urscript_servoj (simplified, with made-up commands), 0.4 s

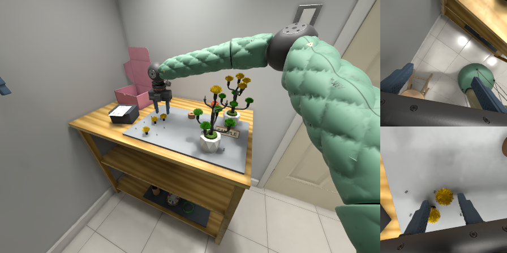R joints 113 7 -112 84 -64 75 78, 789 170 73, 0 0 -100, -16 -99 0, 52. L joints 20 110 -1 110 115 -102 19, 519 633 283, 0 0 -100, 0 -100 0, 110. Torso joints 444. Base. Head 1 35. Camera 147 8 420, 82 1 -57, 1 -100 1
right: servoj([1.9773, 0.1283, -1.9476, 1.4590, -1.1216, 1.3161, 1.3588])
right: rq_move(134)
left: servoj([0.3577, 1.9212, -0.0148, 1.9180, 2.0062, -1.7757, 0.3269])
left: rq_move(0)
set_torso([0.444])
set_base([0.000, 0.000, 0.0000])
set_head([0.0145, 0.6032])

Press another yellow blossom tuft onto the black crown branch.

right: servoj([1.9508, 0.1251, -1.9644, 1.4668, -1.1455, 1.2872, 1.3681])
left: servoj([0.3590, 1.9211, -0.0156, 1.9184, 2.0062, -1.7760, 0.3270])
